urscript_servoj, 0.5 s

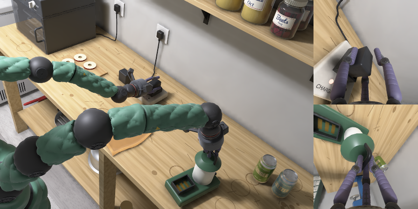R joints 24 24 9 62 -15 57 20, 627 -521 185, 34 -8 -94, 65 74 18, 16. L joints -17 44 52 35 -143 36 42, 839 -30 85, 98 0 -20, 20 0 98, 47. Torso joints 166. Camera -87 -807 1042, 58 47 -67, 70 -70 12
servoj([0.4171, 0.4149, 0.1621, 1.0778, -0.2633, 0.9945, 0.3509]) # right
rq_move(215) # right
servoj([-0.3031, 0.7744, 0.9130, 0.6151, -2.4902, 0.6342, 0.7381]) # left
rq_move(138) # left
set_torso([0.166])

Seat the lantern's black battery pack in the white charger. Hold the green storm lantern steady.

servoj([0.4192, 0.4213, 0.1676, 1.0800, -0.2673, 0.9887, 0.3539]) # right
rq_move(254) # right
servoj([-0.3012, 0.7828, 0.9119, 0.6108, -2.4936, 0.6335, 0.7412]) # left
rq_move(237) # left
